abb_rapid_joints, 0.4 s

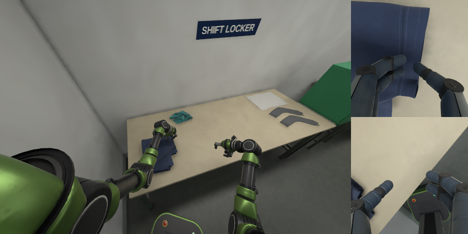R joints 7 10 100 49 -88 106, 590 -178 992, 23 15 -96, -30 -93 -21, 54, tips 0 -36 146, 12 35 147, -12 35 147. L joints 4 23 69 34 -70 111, 659 210 887, 7 5 -100, 54 -84 0, 11, tips 0 14 145, 12 -14 146, -12 -14 146. Torso joints 727. Base. Head 15 45. Camera 113 21 1736, 68 18 -71, 26 -97 0
T_ROB_R: MoveAbsJ [7.4,10.5,100.2,49.0,-87.5,106.0], vmax, fine, tool0;
T_ROB_R: g_MoveTo 54.2;
T_ROB_R: Set_thumb [0.0,-36.3,145.7];
T_ROB_R: Set_index [11.5,35.1,146.7];
T_ROB_R: Set_middle [-11.5,35.0,146.6];
T_ROB_L: MoveAbsJ [4.1,22.9,68.9,34.5,-69.9,111.2], vmax, fine, tool0;
T_ROB_L: g_MoveTo 11.4;
T_ROB_L: Set_thumb [0.0,14.2,144.7];
T_ROB_L: Set_index [11.5,-14.2,146.0];
T_ROB_L: Set_middle [-11.5,-14.3,146.0];
Set_torso [727.3];
Set_base [0.0,0.0,0.0];
Set_head [15.0,45.0];

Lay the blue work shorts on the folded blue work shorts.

T_ROB_R: MoveAbsJ [10.9,12.0,98.4,49.0,-88.1,106.7], vmax, fine, tool0;
T_ROB_R: g_MoveTo 54.4;
T_ROB_R: Set_thumb [0.0,-36.2,145.8];
T_ROB_R: Set_index [11.5,34.9,146.8];
T_ROB_R: Set_middle [-11.5,35.1,146.7];
T_ROB_L: MoveAbsJ [2.9,23.6,64.3,35.2,-66.4,110.3], vmax, fine, tool0;
T_ROB_L: g_MoveTo 8.2;
T_ROB_L: Set_thumb [0.0,15.1,145.3];
T_ROB_L: Set_index [11.5,-14.5,146.3];
T_ROB_L: Set_middle [-11.5,-13.6,146.3];
Set_head [14.9,45.0];
